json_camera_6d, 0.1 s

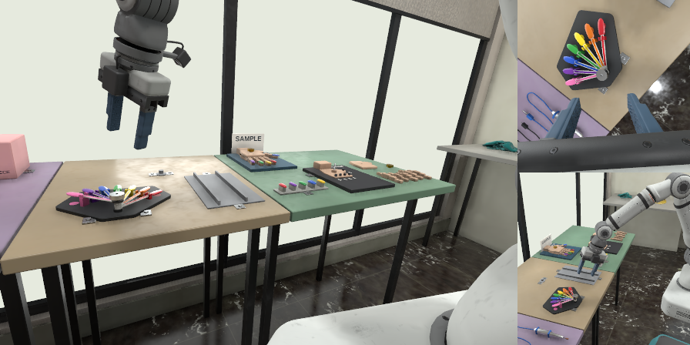R -236 -71 479, -35 82 45, 82 50 -28, 61. Camera 1060, 7 -96 -28
{"arm": {"position": [-0.236, -0.071, 0.479], "rotation": [0.453, -0.275, 0.848, 0.820, 0.501, -0.276], "gripper": 0.061}}

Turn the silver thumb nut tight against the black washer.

{"done": true}
